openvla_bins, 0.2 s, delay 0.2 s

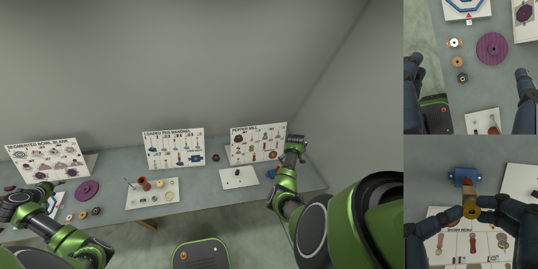R 525 171 950, -9 67 74, -94 19 -28, 15, tips 0 -17 129, 12 15 130, -12 14 130. L -731 310 740, -36 51 78, 8 -81 57, 126, tips 0 75 145, 12 -74 147, -12 -74 147. Base. Camera 1037, 0 -64 -77

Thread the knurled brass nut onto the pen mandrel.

128 128 127 128 187 195 1 128 128 128 128 128 128 128 128 128 128 128 128 128 128 128 255 128 128 128 128 128 128 128 128 128 128 128 128
